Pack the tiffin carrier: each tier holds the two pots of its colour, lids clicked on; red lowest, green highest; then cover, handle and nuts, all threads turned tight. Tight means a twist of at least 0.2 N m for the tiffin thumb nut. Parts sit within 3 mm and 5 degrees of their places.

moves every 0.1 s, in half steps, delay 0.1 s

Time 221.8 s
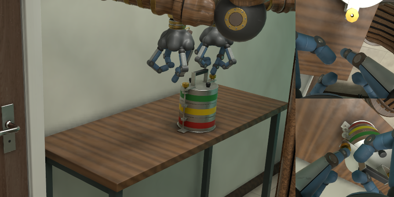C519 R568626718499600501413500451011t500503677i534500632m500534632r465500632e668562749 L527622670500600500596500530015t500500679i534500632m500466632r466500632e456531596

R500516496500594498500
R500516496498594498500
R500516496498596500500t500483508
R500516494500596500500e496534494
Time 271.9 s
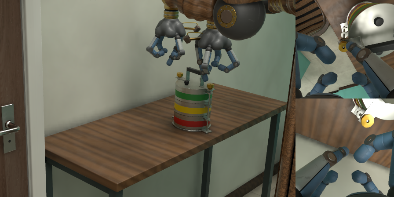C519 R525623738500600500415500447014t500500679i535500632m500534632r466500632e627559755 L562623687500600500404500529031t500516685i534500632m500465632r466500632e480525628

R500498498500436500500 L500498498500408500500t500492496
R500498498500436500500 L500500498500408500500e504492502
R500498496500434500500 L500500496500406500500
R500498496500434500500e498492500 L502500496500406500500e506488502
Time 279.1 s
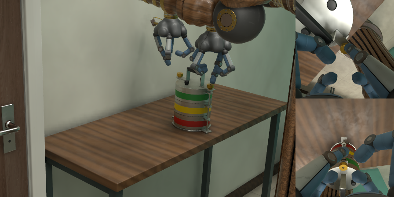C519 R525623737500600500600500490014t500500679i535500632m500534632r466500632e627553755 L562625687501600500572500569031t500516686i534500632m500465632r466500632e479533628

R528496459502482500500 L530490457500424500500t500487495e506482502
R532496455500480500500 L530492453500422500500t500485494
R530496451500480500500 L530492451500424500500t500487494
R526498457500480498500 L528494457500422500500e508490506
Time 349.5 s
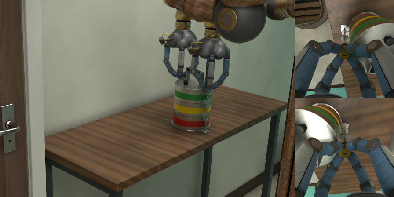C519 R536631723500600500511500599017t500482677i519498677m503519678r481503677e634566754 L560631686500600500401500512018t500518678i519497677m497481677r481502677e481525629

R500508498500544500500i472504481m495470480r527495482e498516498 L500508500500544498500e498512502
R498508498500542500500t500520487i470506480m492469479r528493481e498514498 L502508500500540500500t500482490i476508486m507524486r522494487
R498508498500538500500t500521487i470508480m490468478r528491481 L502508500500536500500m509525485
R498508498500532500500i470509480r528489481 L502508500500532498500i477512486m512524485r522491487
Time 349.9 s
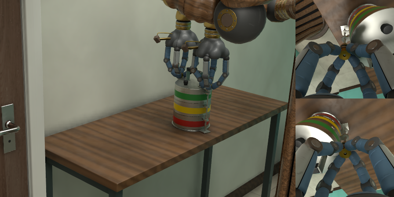C519 R536631722500600500544500590017t500482677i517494676m507518677r482507676e635569754 L560631686500600500410500544017t500518678i517493677m493481677r482505676e481526629

R500506498500520500500i472511481m488469479r529487481 L502508500500520498500i477514486m513524485r521490487
R502506496i473513482m487469479r530485480 Li477516486m515524486r520488488
Ri474515482r530483480 L502508498500504500500t499483490i477518486m515523486r518487489
Rt501522486i474516482m486470479r530482480
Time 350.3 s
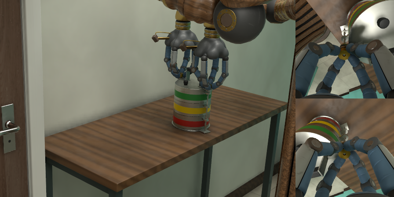C519 R536631723500600500551500586016t500482677i516494676m506517676r482508676e634569753 L560631686500600500414500551017t500518678i518492677m493481677r483505676e481526629

Lt499484491i478520486m516522487r517485490
Rt501522486i474518482m484470479r530480479 Lt499484490m517522486r516484490
R502504496500498500500 L502508498500500498500t499484490m518521487r516483490
R502498496500486500500t501522486i475520482m483470479r530478479 L502500496500488498500t499484491
R502492496500476500500t501517490i479512486m491475484r526485484 L502494496500476500500t499487493i481512489m510518490r513492493
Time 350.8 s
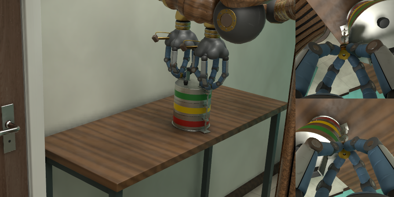C519 R536631723500600500550500586016t500482677i516494676m506517676r481507676e634569753 L560631686500600500413500550017t500518678i519493677m494481677r483504676e481526629

R502490494500482500500t500506497i493504497m497491496r509496496 L500494496500484500500t500495498i493504497m503506497r504497498
R504492494t500500499i501498500m503500500r502502499 L502494496t500500499i499497500m497500500r500503500
Rt500499499i501498500m503501499r501502499 Lt500501499i500498499m497499499r499502499
Rt500499499i501499499m502501499r500502499 Lt500501499i500498499m498499499r498502499
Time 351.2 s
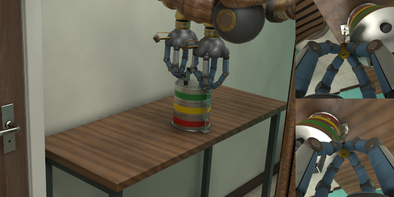C519 R536631723500600500539500592019t500480678i517495677m504519678r479506678e634568754 L560631686500600499408500539020t500520679i521494679m496480678r482503677e480526629

R500496496t500499500i501499499m501501499r499501499 Lt500501499i501499498m499498499r498501499
Rt500495500i506501499m499505499r494499499 Lt500506500i505501500m501494501r494500501
Rt500493501i509504501m496508500r492496501 Lt500508500i508505500m503493501r492498502
Ri508505502m495507501r494494502 Li507505501m504494501r493497502
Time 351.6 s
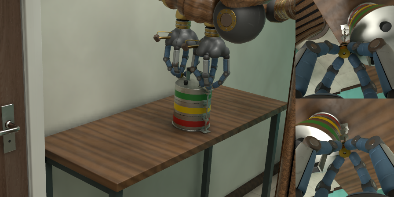C519 R536630723500600500539500592027t500476677i521494676m506523677r476507677e634568754 L560630686500600500408500540029t500524678i524493678m495476677r477504677e480526629

Ri506504503m496505502 Li504505501m504497501r495497502
Rt500498501r499497501 Lt500501501m503498501r498497501
Ri502501501m499501501
Lr499499500
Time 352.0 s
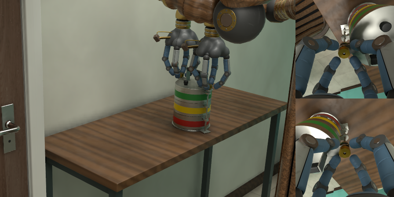C519 R536630723500600500539500592038t500471679i529499679m501529678r471501679e634568754 L560630686500600500408500540039t500529679i529499679m499471679r472501679e480526628

Rm499500500r499499500
hold
R502498498500496500500 L500498496500494500500
R502498498500476500500e500490502 L500498496502474500500i500501500e502494500
R502498498500454500500t500501500i499501500m500499500r502500500 L500500496502452500500t500498499i499501500m500501500r501500500
R502498496500438500500t500504498i495501498m500496498r504500498 L500500496500438500500t500496498i496500498m500504498r504500498e504492502
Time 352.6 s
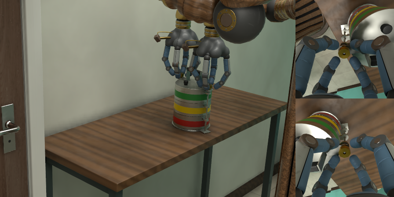C519 R536630723500600500532500595039t500471679i529499679m500529679r471500679e635567754 L560630686500600500405500531039t500529679i529500679m500471679r471500679e480525628

R500498496500434500500t500503500i498500500m500498500r502500500 L500498496500434500500t500497500i498500500m500502500r501500500
R500498498500458500500t500505500i493500500m500494500r506500500 L500498498500458500500t500493501i494500501m500506501r506500501
Ri497500501m500492501r508500501 Lt500498500i498500500m500501500r502500500
Rt500505500i496500500m500496500r504500500 Lt500491496i487500494m500513494r514500494
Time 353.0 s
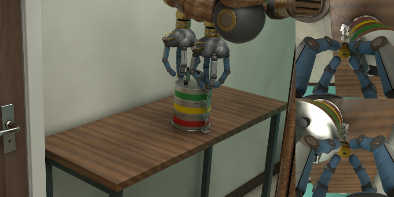C519 R536630723500600500490500600032t500474679i526500679m500526678r474500678e635565754 L560630686500600500401500490032t500525679i526500679m500474679r473500679e481523628

Rt500505500i495500500m500495500r505500500 Lt500483490i474500485m500526485r526500485
Rt500501500i498500499m500498499r503500499 Lt500477486i467500479m500534479r533500479
Rt500507495i488500493m500487493r514500493 Lt500480488r528500482
Rt500513492i480500488m500479488r522500487
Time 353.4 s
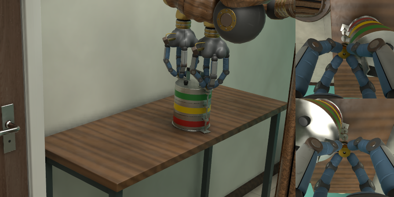C519 R536630723500600500490500600022t500479679i521500679m500521679r479500679e635565754 L560630686500600500401500490019t500519676i520501676m500480676r482500675e481524629

Rt500513492m500480488 Lm500530480
R500504496500506500500t500514491i479500487m500477486r524500485 L500504496502504500500
R500512496500514500500t500517490i476500485m500474483r528501482 L500512496502514500500i469498480r527501482
R500512496500526500500t500519488i473500482m500470480r531500479e498510498 L500512496500526500500
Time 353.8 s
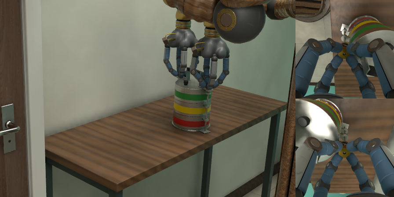C519 R536631723500600500492500600018t500481677i518500677m500519677r481500678e635566754 L560631686500600500400500492018t500518676i520501676m500481676r482500675e481524628

R500510496500536500500t500520488i471500481m499469479r532499478e498510498 L498512498498534500500
R500510496500540500500t500519488e500514498 L498512498500540500500
R500510498500544500500i471503481m496469479r531497479e502516498 L500512498500544500500i471502480m504530480r527497482
R498508498500544500500m494469479r530495479e500514498 L500510498500542500500i471504481m506529481
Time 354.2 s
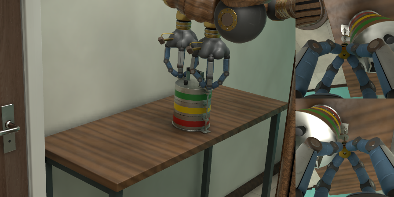C519 R536631723500600500517500599017t500481676i519497676m504518677r482503677e635567754 L560631686500600500401500516017t500518676i519497676m496481676r482503675e480525628

R498508498500542500500i471506481m492470480r530493480 L500510498500540500500i472506481m508529481r527493482
R498508498500536500500i471508481m490470480r529490480 L500510498500536500500i472508482m510529481r527492483e502508504
R498508498500532500500i471510481m489470480r529489481 L500510498500532500500i473510482m512528481r527490483
R498508498500520500500i472511481m487470479r529487480 L500510498500520500500i473512482m514528481r527489483
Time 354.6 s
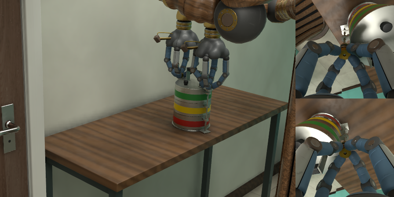C519 R536631723500600500545500589017t500481677i518494676m507518676r483507676e635569753 L560631686500600500410500544017t500518676i517494675m492482675r483506675e480526628

Ri473513482m486470480r529485480 Li473515482r526487483
Rt501520487i474514482r530483479
Rt501520487i474515483m485471480r531482479 Lt499480488i472517481m515528481r524485484
hold
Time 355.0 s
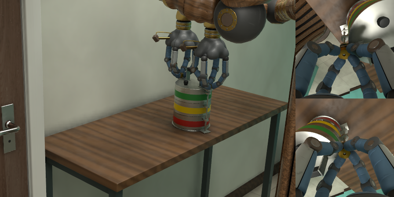C519 R536631723500600500552500586016t500481677i517494675m506517676r482507677e635570753 L560631686500600500414500551016t500518676i518493675m493482675r484506674e480526628

Rt501520487i474517483m484471480r531480478 Lt499480487i471519481m517528481r524484484
R500506496500500500500 L500508496500498500500
R500498496500486500500t501521487i475519483m483471480r531479478 L500500496500486500500t499480487i471521480m518528481r524482484
R500492496500476500500t501516491i479511487m491476485r527486483 L498494496500476500500t499484491i475513485m510524486r520490488
R502492496500482500500t500506497i493504496m496492496r509496495 L498494496500482500500t500494497i491504496m504508496r507496497
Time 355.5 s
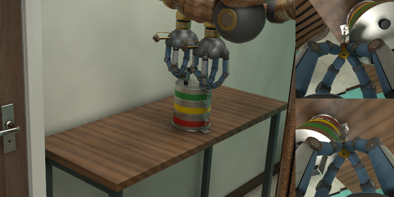C519 R536631723500600500545500589017t500481677i517496676m504518676r481505677e635569753 L560631686500600500410500544017t500519676i519495676m495482676r483504675e480526628

Rt500500499i500499500m502500500r501502500 Lt500501500i499498499m498500499r500502499
Rt500499499i501499499m502501499r500502499 Li500498499m498500499r499501499
Rt500499499i501499499m501501499r499501499 Lt500502499i501499499m499499499r499501499
R500496496t500498500i501499499m500501499r499500499 Lt500502499i501500499m500499499r499500499
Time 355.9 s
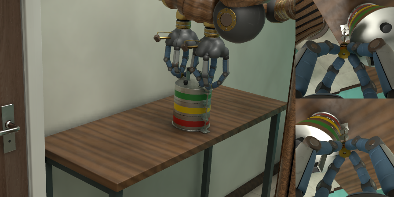C519 R536630723500600500540500592022t500479677i520495677m506520677r480507678e635569754 L560630686500600500408500539022t500520677i521493677m493479677r481505675e480526628

Rt500495500i505501500m499505500r494499500 Lt500504499i503500499m500498499r497500499
Rt500494501i508503502m496508501r492496501 Lt500503500m500498499
Rt500495501i507504502m495507501r493495501 Lm501498500r498500500
Ri505504502m496505501r496495501 Lt500503502i503503502m503496502r496498503
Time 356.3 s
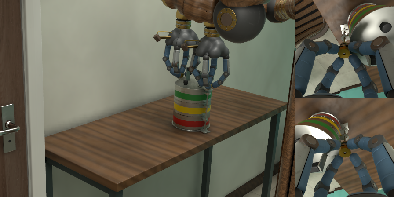C519 R536630723500600500540500592033t500473677i525496677m504526677r474504678e635568754 L560630686500600500408500539027t500524676i524493676m494478675r479505674e480526628

Rt500498501m498502501r498497501 Lt500504502i504505503m505495503r494496504
Ri502502501m499501501 Lm504495503
Lt500502501i503503501m503496502r496497502
Lt500502501r497498501
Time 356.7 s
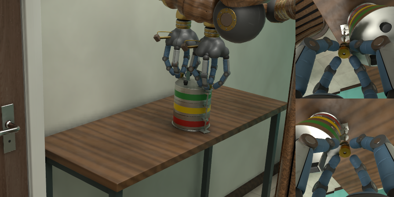C519 R536630723500600500540500592038t500471678i528500678m501529679r471500679e635568753 L560630686500600500408500539035t500528678i527498678m498473678r474502678e480526628

Rm499500500 Li502501500
R500498498500496500500 L502498496500496500500i501501500m501499500
R502498498500476500500 L502498496500478500500e504494502
R502498498500454500500t500501500i499500500m500498500r501500500e498488502 L500498496500456500500t500499500i499501500m501501500r501500500
R502498498500438500500t500503499i496500498m500495498r505500498 L500498496500438500500t500497498i496500498m500505498r504500498
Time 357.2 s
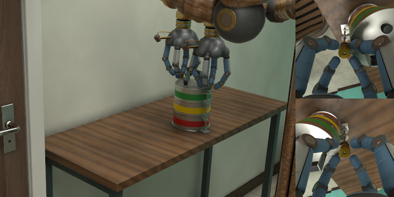C519 R536630723500600500533500595039t500471679i529500679m500529679r471500679e635568754 L560630686500600500405500532039t500529679i529500679m500471679r471500679e480525628

R500498496500434500500t500501500i498500500m500498500r502500500 L500498496500434502500t500498500i499500500m500502500r502500500e502496502
R500498496500458500500t500506500i494500500m500494500r507500500 L500500498500458502500t500493500i494500500m500506500r506500500
Rt500503500i499500500m500499500r501500500 Lt500497500i498500500m500501500r501500500
Rt500508496i488500494m500487494r512500494 Lt500492496i487500494m500513494r513500494
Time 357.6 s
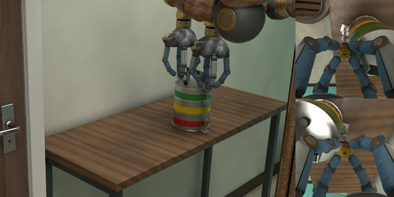C519 R536630723500600500491500600033t500474678i526500678m500526678r474500679e635565754 L560630686499600500400499491032t500526679i527500678m500474678r474500678e481523629

Rt500501500i499500500m500499500r502500500 Lt500499500i499500500m500501500r501500500
Rt500502502i499500502m500499502r501500502 L500498496t500498502i503500502m500501502r501500502
Rt500501500i498500499m500497499r503500499 Lt500498499i495500498m500505498r503500499
Rt500512493i482500490m500481489r519500489 Lt500487493i479500489m500520489r519500489
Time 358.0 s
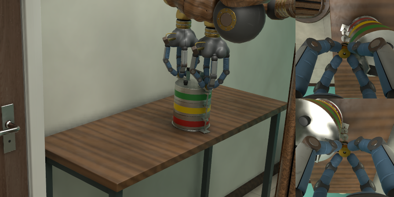C519 R536630723500600500491500600024t500478679i522500678m500522679r478500679e635565754 L560630686499600500400499491024t500521679i524500678m500478679r478500678e481523629

R500500498t500514492i479500488m500478488r522500488 Lt500486492i478500488m500521488r521500488
R500506498500506500500t500514493i480500489m500479488r521500488 L500506498502506500500t500486493i480500489m500521488
R500512496500514500500t500515492i478500487m501477487r524501486 L500512496502514500500t500485491i477499487m500524486r522500487
R500512496500526500500t500518490i475500485m501474484r527501483e498510498 L500512496500526500500t500483490i474499484m499527484r524500485e498514502
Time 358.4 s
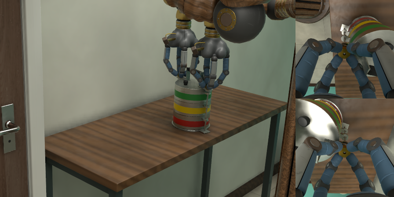C519 R536631723500600500493500600018t500481677i519500676m500519677r481500677e635566754 L560631686499600500400500493019t500519677i520500676m500480677r482500676e481524629

R500512498500536500500t500519489i472500482m500471481r529499481e498510498 L500512498498536500500t500481488i471500482m500529481r528500482e500512504
R500512498500540500500t500520488i470501481m498469480r530498480e498514498 L500512498498540500500t500480488i470501481m501530480r529499481e500512504
R500512498500544500500i470503481e498516498 L500512498500542500500i471502481m503530480e498512502
R498510498500544500500m495470480r529495481 L500510498500542498500i472504482m505529481r529495481e496516500
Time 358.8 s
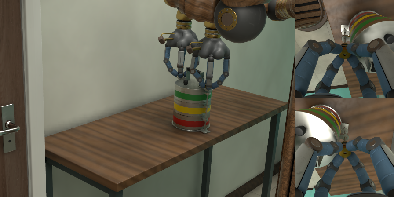C519 R536631723500600500517500598017t500482677i519497676m503518676r482503676e635567754 L560631686499600500402499518017t500519677i518498676m497482676r482503676e481524629

R498510498500540500500i470507480m493470480r528493481 L500510498500542498500e496516500
R498510498500536500500i471509481m491470480r528491481 L500510500500538500500t500479487i473508482m509528481r529492481e498514502
R498510498500532500500i471510481m489471480r527489481 L500510498500530500500e502510504
R498510498500520500500i471512481m487470480r527487482 L502510500500518500500i474512483m513528481r529489481e500508502
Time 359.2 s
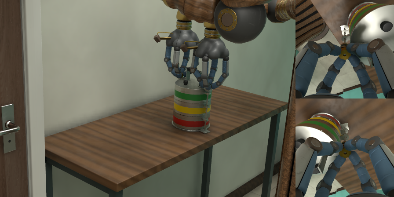C519 R536631723500600500548500588017t500481677i518494676m507518676r484507675e635569753 L560631686500600500412500548017t500519677i517493675m493482676r482506676e480526628

Li474514483r528487481
Rt501521487i472514482m485471481r528484482 Lt499479487i473516483m515528482r527486482
Rt501521487i473515482r528483481 Lt499479487i473517482r527485482
Rt501521487i473516482m484471481r528482481 Lt499479487i472518481m515528482
Rt501521487i473517482m484471480r529481480 Lt499479487i472519481m516528482r526484482
R500508498500500498500t501521486i473518482m483471480r529480480 L500508498500500500500t499479486i472520480m516528481r526483482
